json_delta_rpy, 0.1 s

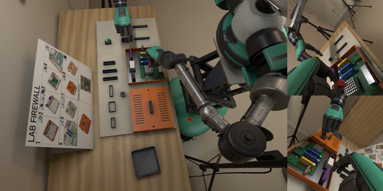R 515 -176 123, -8 24 -97, 1 97 24, 47, tips 15 17 124, 24 77 125, 6 81 125, -10 40 66, -22 39 60. L 419 0 130, 27 -6 -96, -11 99 -9, 2, tips 15 -35 125, 16 -58 126, 7 -45 62, -10 -43 56, -22 -41 51. Base. Camera 545 455 850, -8 -38 -92, -99 13 4

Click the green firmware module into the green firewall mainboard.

{"right": {"position": {"x": 14.5, "y": -6.6, "z": -1.4}, "rotation": {"roll": -2.5, "pitch": -3.9, "yaw": -0.3}, "grip": 0.33, "thumb": {"thumb_x": 0.0, "thumb_y": 2.4, "thumb_z": 0.0}, "index": {"index_x": 0.0, "index_y": 2.2, "index_z": 0.1}, "middle": {"middle_x": 0.0, "middle_y": -3.6, "middle_z": 0.1}}, "left": {"position": {"x": 13.6, "y": 23.7, "z": 0.0}, "rotation": {"roll": -0.1, "pitch": 1.5, "yaw": 3.2}, "grip": 0.00, "index": {"index_x": 0.1, "index_y": -0.9, "index_z": 1.0}}}
